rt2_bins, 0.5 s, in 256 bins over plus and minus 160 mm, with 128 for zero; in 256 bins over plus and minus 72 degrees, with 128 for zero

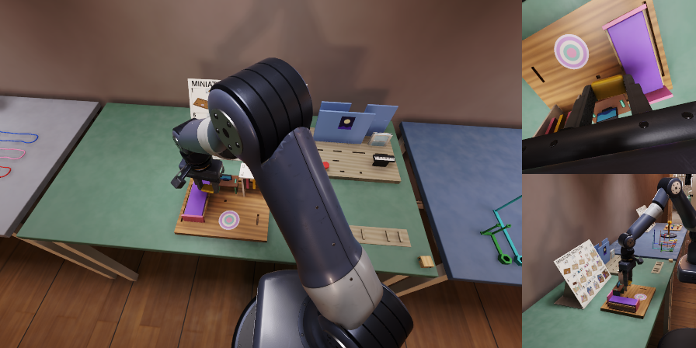R 395 362 139, -1 0 -100, 13 99 0, 41. Base. Head 5 55. Camera 12 162 787, 57 5 -82, 10 -100 0

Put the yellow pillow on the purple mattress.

0 174 167 89 128 128 140 182 128 128 128 128 128
